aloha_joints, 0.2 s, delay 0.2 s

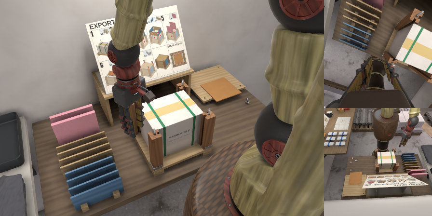R joints -3 10 38 107 -1 25 -5, 477 24 301, 0 -1 -100, 16 -99 1, 38. Torso joints 409. Base. Camera -40 346 917, 57 -48 -67, -67 -75 -3
[-0.058, 0.181, 0.659, 1.872, -0.015, 0.429, -0.094, 0.29, 0.409, 0.000, 0.000, 0.000]

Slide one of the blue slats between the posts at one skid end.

[-0.247, 0.376, 0.707, 1.724, 0.016, 0.328, -0.546, 0.21, 0.409, 0.000, 0.000, 0.000]
